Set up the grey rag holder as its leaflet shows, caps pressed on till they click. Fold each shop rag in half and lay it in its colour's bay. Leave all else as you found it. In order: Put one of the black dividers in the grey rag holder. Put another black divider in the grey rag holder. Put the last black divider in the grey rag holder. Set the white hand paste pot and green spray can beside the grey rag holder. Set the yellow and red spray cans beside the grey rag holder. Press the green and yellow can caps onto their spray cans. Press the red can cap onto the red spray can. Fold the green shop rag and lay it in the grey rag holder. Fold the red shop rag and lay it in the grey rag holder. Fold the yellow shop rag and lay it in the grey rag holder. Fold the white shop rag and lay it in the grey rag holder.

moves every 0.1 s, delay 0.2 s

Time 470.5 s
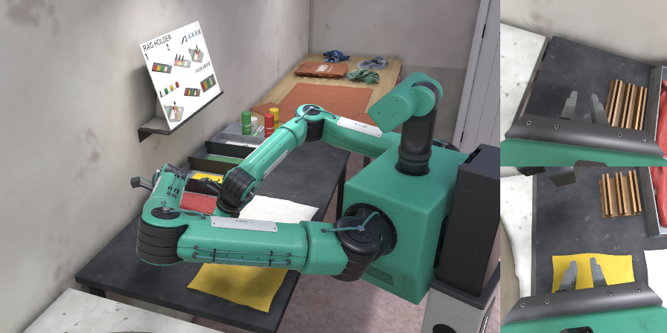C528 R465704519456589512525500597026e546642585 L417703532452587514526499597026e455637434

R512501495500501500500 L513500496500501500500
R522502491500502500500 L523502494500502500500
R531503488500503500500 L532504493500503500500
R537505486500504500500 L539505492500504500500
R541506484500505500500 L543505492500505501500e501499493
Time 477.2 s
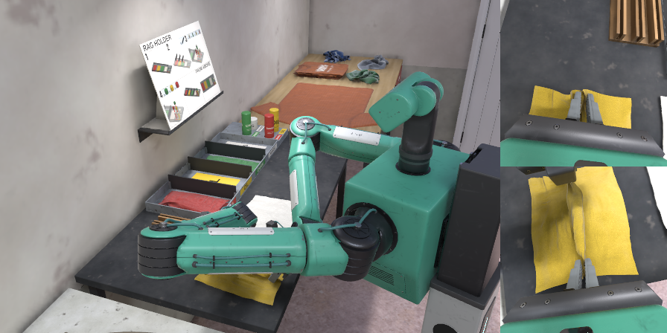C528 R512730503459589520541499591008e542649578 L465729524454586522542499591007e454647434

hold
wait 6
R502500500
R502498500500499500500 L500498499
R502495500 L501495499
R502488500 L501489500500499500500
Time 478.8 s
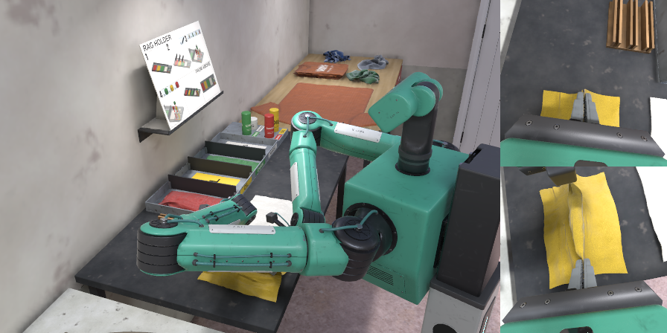C528 R512722503458589519540500592004e543645580 L465721524455587521540499592003e454643432

R502472501 L501472499499498500500
R502472501499499499500 L502472500e503485498
R502472502499498500500e506490508 L502472501500498500500e505485500
R503473505500498500500e508490509 L503472503e504486501
R506474511e511489513 L505474509500499500500
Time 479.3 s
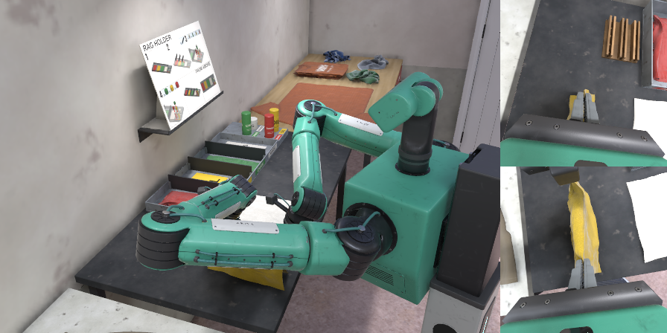C528 R512707503458589517537500593004e546637583 L466706523454587519537499593003e456637430

R508476517500499500500 L507476516500499500500
R511482525 L510482524
R514487530 L512486529
R515490532 L513489531
R514491533 L513491531e504490536
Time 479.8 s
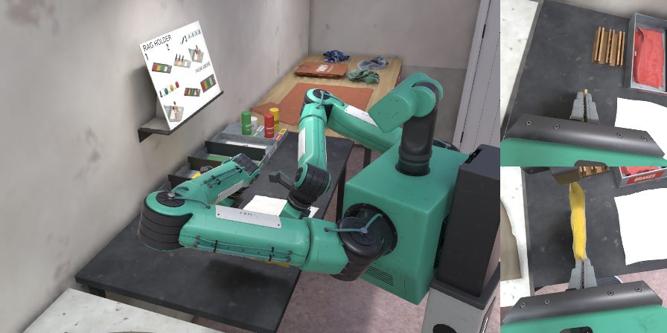C528 R515695512457589516535500594004e553631592 L469694531454587519536499593003e457629436

R514493533 L513493530
R515495533 L513494531500500501500
R515497533 L514496532
R515498533 L513497532
R515499533 L513498532e509497534
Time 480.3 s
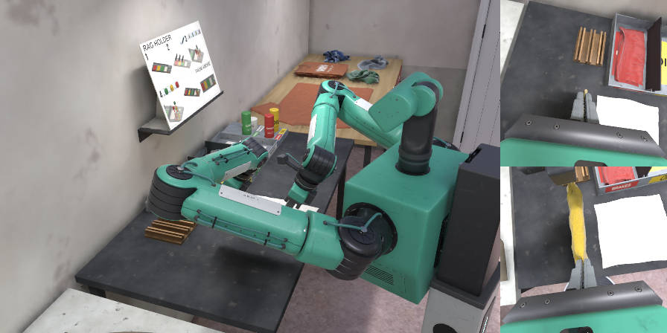C528 R522692530457589516535500594004e567630609 L474691548454587518536499593003e458625455

R514499533 L513499532e511497534
R513499531 L513499529
R512500527 L511499526
R510500521 L508499521
R507499517 L507499516
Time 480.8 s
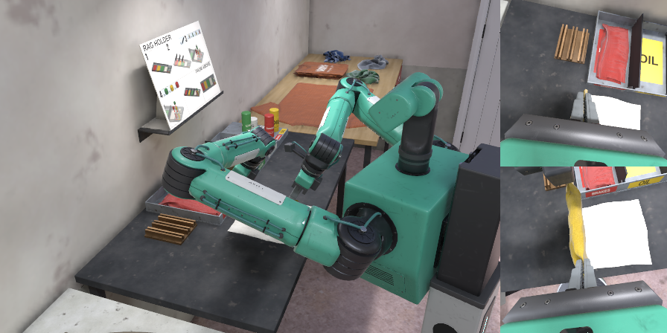C528 R528692548457589515535500594004e585632623 L481691565454587518536499593003e463623473

R505499511 L505499510
R504499506 L503499506
R502499502
hold
hold
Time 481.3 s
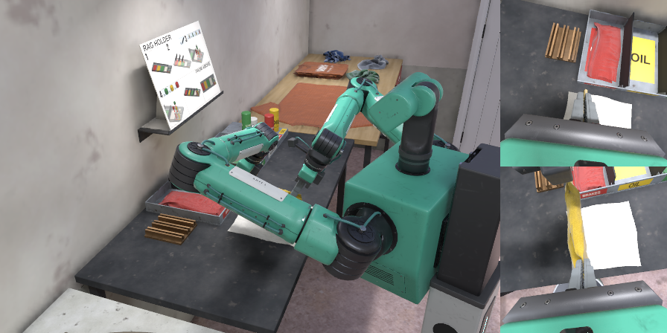C528 R530692556458589516535500594004e595634629 L483690573454587518536499593003e465624482

hold
L501499500
hold
hold
hold
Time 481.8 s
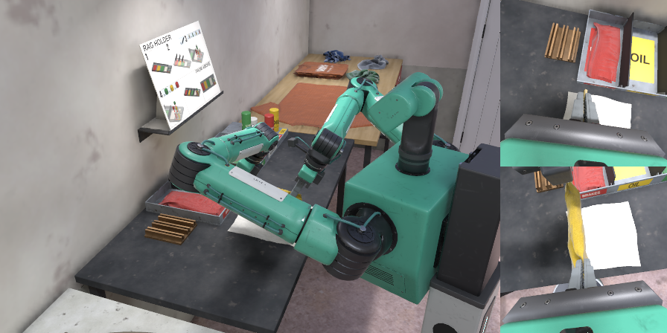C528 R530692556458589516535500594004e595634629 L483690573454587518536499593003e466624482

hold
hold
hold
hold
hold
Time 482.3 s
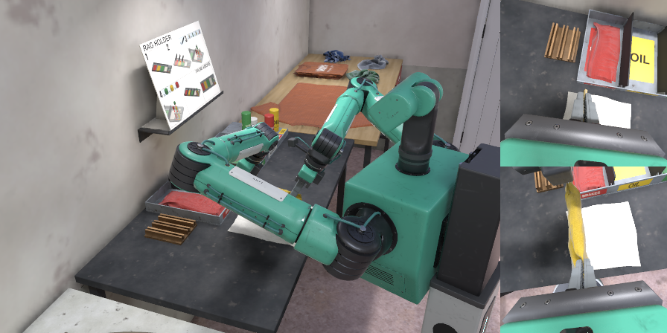C528 R530692556458589516535500594004e595634629 L483690573454587518536499593003e466624482

hold
hold
hold
hold
B501497500
B505488499
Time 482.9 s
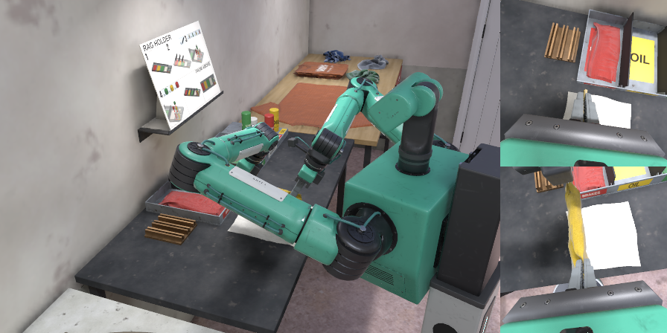C528 R530692556458589516535500594004e595634629 L483690573454587518536499593003e466624482

B510477498
B515467497
B519458495
B521450495
B523444495
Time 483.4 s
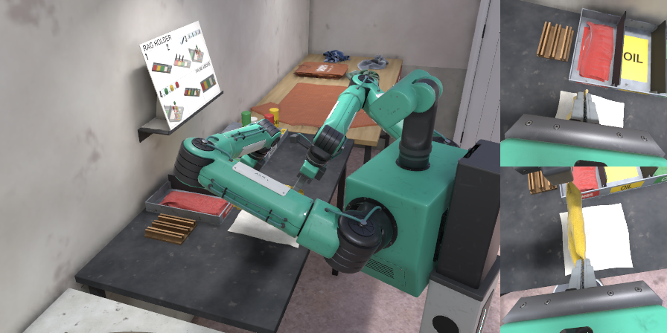C528 R533692565458589516535500594004e599634638 L486690582455587519536499593003e468624492

B525441494
B526440493
L500500500 B526440493
B525442494
B523447495
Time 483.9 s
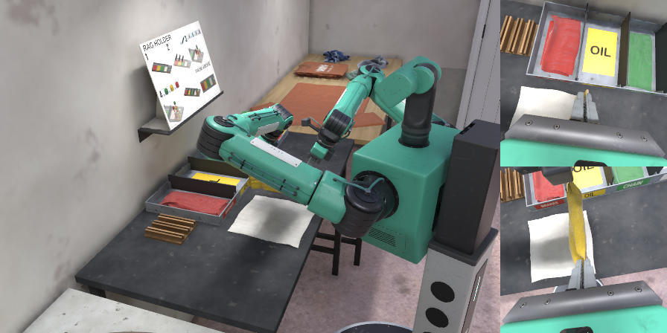C528 R545692598458589517537500593004e612634669 L499690616455587520538499592003e479624526

B520453495
B517461495
B513471497
B508481498
B504492499
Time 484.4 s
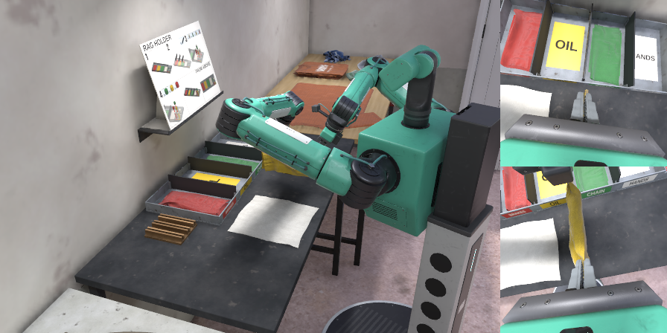C528 R557692628458589517539500592004e625634697 L511691647455587520540499592003e488624556

hold
hold
hold
hold
hold
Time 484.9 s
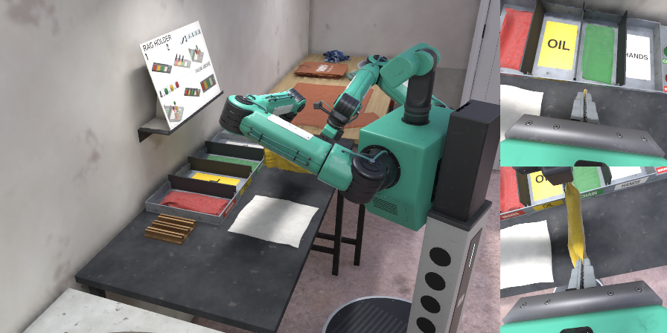C528 R558691632458589518539500592004e627634702 L512690651455587521540499591003e490624562

hold
hold
hold
hold
hold
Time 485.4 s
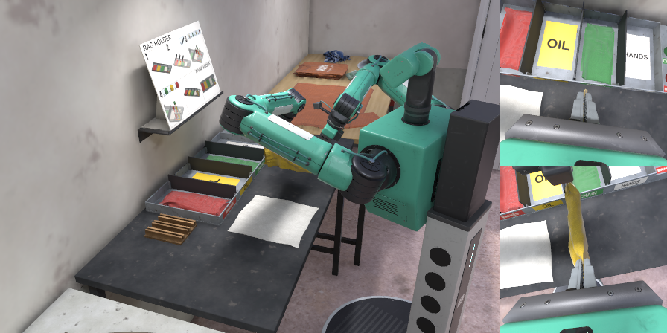C528 R559692632458589518539500592004e627634703 L512691652455587521540499591003e490624562

hold
hold
hold
hold
hold
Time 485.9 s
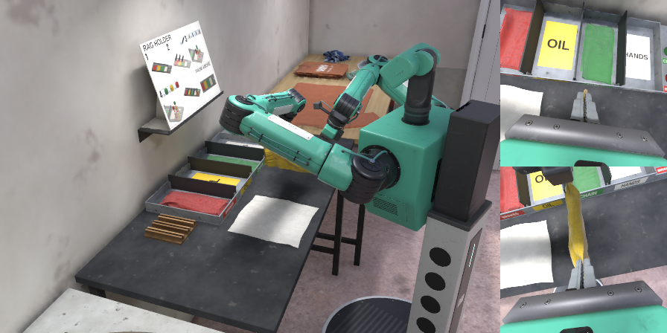C528 R559692632458589518539500592004e627634703 L512691652455587521540499591003e490624562

hold
hold
hold
hold
hold
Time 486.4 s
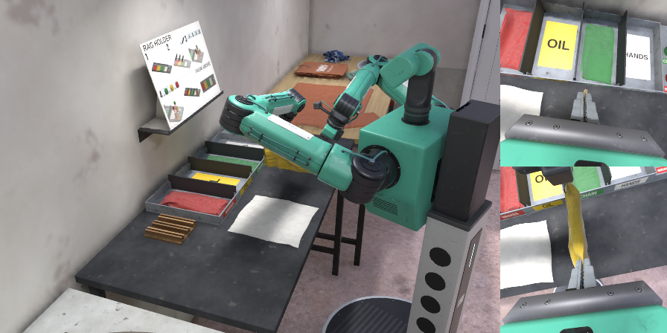C528 R559692632458589518539500592004e627634703 L512691652455587521540499591003e490624562

hold
hold
hold
hold
hold
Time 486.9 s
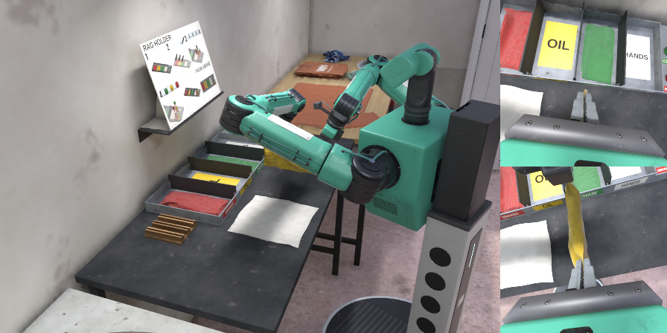C528 R559692632458589518539500592004e627634703 L512691652455587521540499591003e490624562

hold
hold
hold
hold
hold
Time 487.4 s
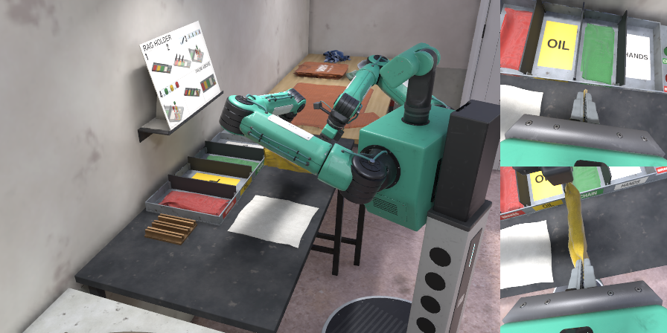C528 R559692632458589518539500592004e627634703 L512691652455587521540499591003e490624562

hold
R497499501 L497499501
R494499504 L493499503
R488500507500499501500 L487499506500499501500
R483500511 L482499510501498502500
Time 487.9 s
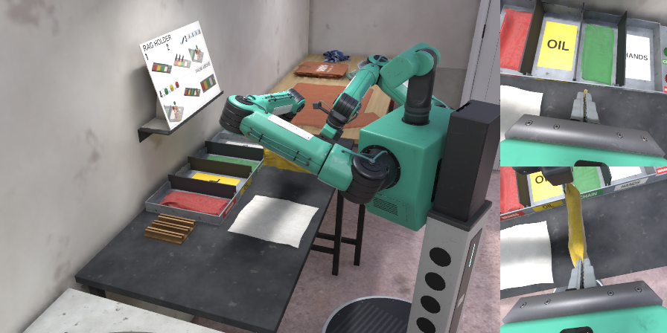C528 R557692633458589518539500592004e627634703 L511690652455587521540499591003e490624562

R476499516501498501500 L476500515501498502500
R471499519501498501500 L471500517501498502500e501505505
R468500520501498501500 L468500518501498502500e501506506
R468500521501498502500 L467499519502499502500e501507507
R467499519 L466500518502499503500e501508507
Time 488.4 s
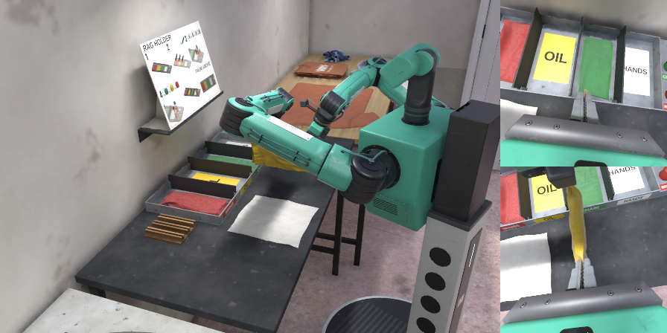C528 R545692641456588517537500593004e627637703 L499691659452586520537499593003e490626563

R466499518501499502500 L466501517502499504500e501510508
R465499516501499502500 L465503516502499504500e501510508
R465500516501500502500 L465504515502500503500e501510508
R465500515501500502500 L466504514502500504500e501511507
R466499514501500502500 L466504514502500504500e502512510
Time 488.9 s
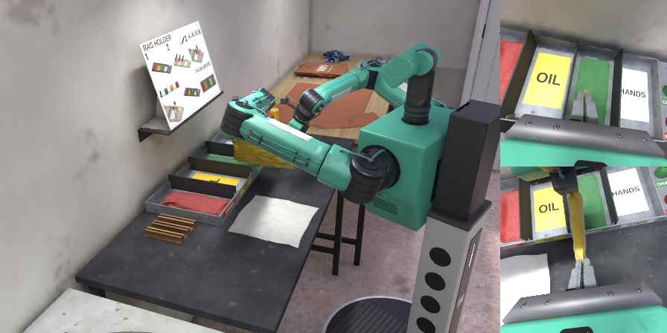C528 R526692650454587517535500594004e622640702 L479692669447582521536499593003e490630566

R467499513501500503500 L467504514501500504500e503513511
R467500514 L468503513501500503500e503514511
R469501513 L470504513501500502500e504514511
R471501512 L471504512501500502500e505513511
R473501511 L473503511e506513512
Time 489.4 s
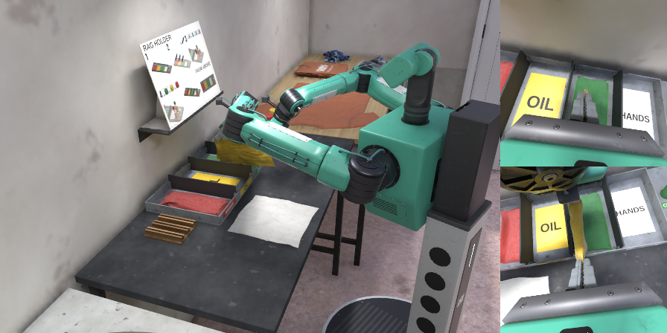C528 R507693658451585518535500594004e613642698 L461695676443579522535499593003e491636571

R474501509 L475503510e507513514
R474502509 L475502509e508513515
R475503506 L476502507
R481505498500500500500 L482502499
R488507489500500499500 L487501489500500499500
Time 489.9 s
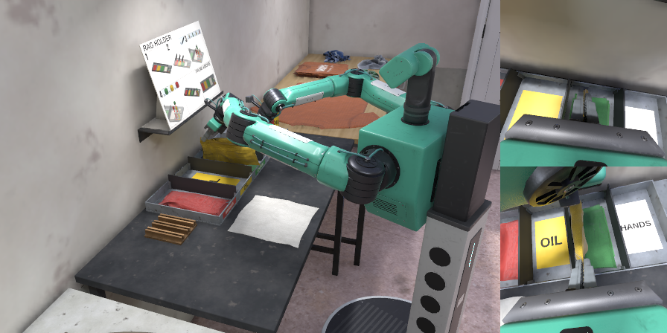C528 R492694663451585518535500594004e604644693 L445698681442578522536500593003e493641577

R492508484499500499500 L491500483
R493509482499500499500 L493501482
R494510482 L494503483500500499500
R494509482500500499500 L494505482
R494509482 L494506481e492500488
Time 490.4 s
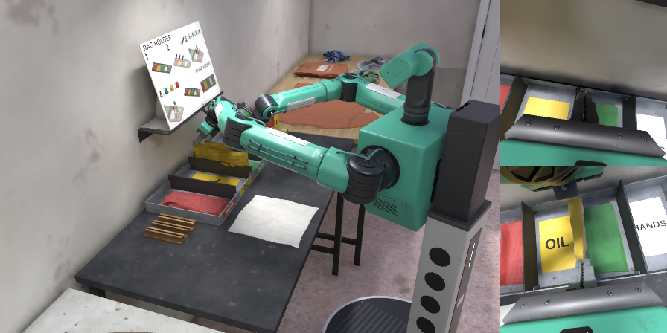C528 R485699657453586517535500594004e596647687 L439699675443579523536499593003e490643572

R494509481499500499500 L493508481499500499500
R494511482499499499500 L494510483
R495514484 L495513484499500498500
R495516486500500499500 L496515486499500497500
R496517488 L496517488499500497500
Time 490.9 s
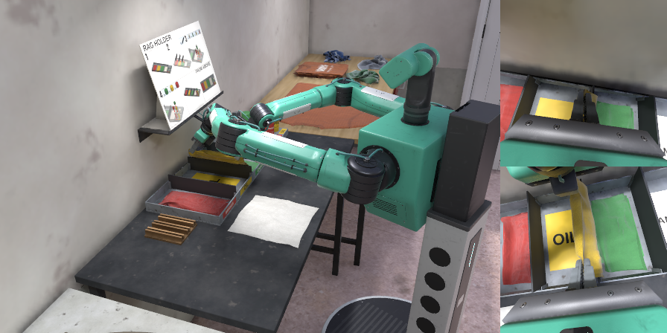C528 R482705647454587517534500594004e590649681 L435704665445580522536499593003e486643564

R497518488499500499500 L497518488499500497500
R498518490499500499500 L497518489498500497500
R497518489 L497518489498500497500
R497517489500500499500 L497518489499500497500
R497516488 L496515488499500497500e498508497
